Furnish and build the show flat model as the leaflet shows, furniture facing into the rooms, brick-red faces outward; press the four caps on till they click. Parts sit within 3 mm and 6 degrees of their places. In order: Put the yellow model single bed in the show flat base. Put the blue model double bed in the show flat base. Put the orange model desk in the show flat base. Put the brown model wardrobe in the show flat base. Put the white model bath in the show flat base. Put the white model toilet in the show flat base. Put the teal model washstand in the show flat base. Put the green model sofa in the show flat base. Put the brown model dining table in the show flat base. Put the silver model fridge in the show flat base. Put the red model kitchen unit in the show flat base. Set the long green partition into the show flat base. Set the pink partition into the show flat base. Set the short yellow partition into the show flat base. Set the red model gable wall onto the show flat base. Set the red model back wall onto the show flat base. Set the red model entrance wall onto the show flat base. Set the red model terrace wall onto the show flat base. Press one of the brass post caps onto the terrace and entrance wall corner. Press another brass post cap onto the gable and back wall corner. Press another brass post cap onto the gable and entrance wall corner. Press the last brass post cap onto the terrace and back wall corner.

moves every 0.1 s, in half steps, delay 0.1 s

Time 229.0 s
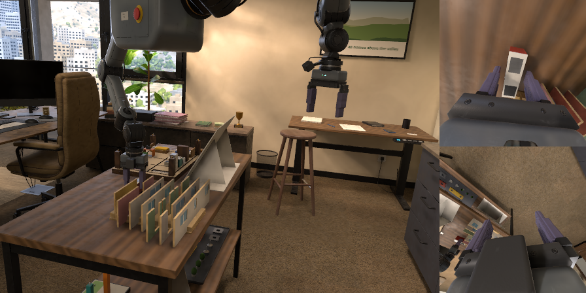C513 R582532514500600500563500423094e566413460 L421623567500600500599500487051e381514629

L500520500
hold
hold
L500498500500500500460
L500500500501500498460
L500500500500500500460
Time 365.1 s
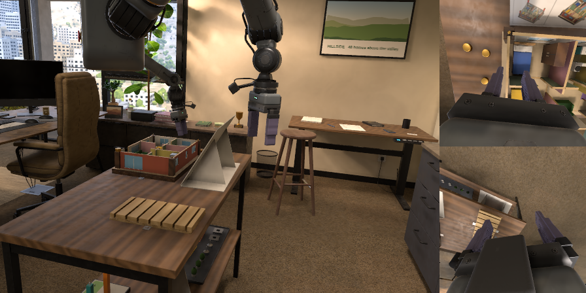C513 R531550485500600500537500407094e500430438 L454598703523597491464500407040e383487684

R500542500e500542500 Le485520502
R500540500e500542500 Le487520501
R500540500e500540500 Le487518501
R500538500e500538500 Le490518501
R500534500e500536500 Le490518501
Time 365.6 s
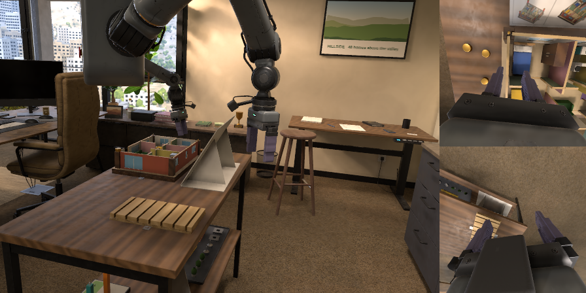C513 R531561485500600500537500407094e500441438 L454597703523597491463500407040e379493684

R500532500e500532500 Le491518499
R500530500e500530500 Le491516499
R500524500e500524500 L500502500e493514500
R500520500e500520500 Le496512500
R500516500e500516500 Le496510500
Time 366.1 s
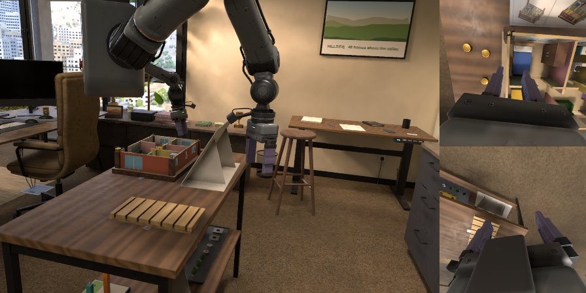C513 R531569485500600500537500407094e500450438 L454598703523597491463500407040e377497684

R500514500e500514500
R500508500
R500504500
hold
hold
hold
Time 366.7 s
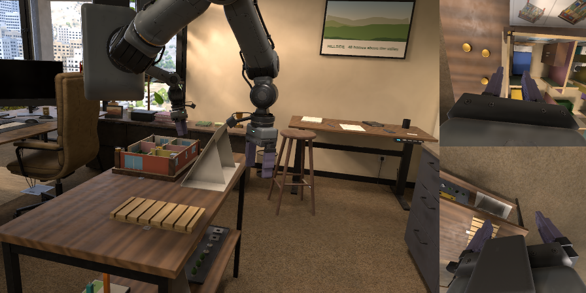C513 R531572485500600500537500407094e500453438 L454598703523597491463500407040e376499684

L499486502502498504500
L501472506503498507509
L511476516505498508500
L521492530505496510500
L536516544506492513500
